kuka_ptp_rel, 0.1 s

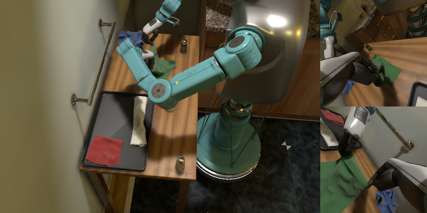R joints 94 28 -110 103 48 -46 61, 506 -40 144, 0 0 -100, 82 57 0, 0, tips 9 53 119, 19 42 121, 2 58 126. L joints 61 33 -62 84 93 -77 -66, 466 115 119, 0 1 -100, 28 96 1, 0, tips 18 -45 122, 25 -56 126, 4 -51 124. Torso joints 304. Base. Camera 83 983 1107, 20 -56 -81, -94 -34 0

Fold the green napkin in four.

R: PTP_REL {A1 -0.55, A2 -0.41, A3 0.04, A4 -1.20, A5 -0.31, A6 0.48, A7 -0.12}
L: PTP_REL {A1 -0.65, A2 0.36, A3 0.29, A4 0.07, A5 -0.94, A6 1.86, A7 2.16}
L: GRIP(0.6)
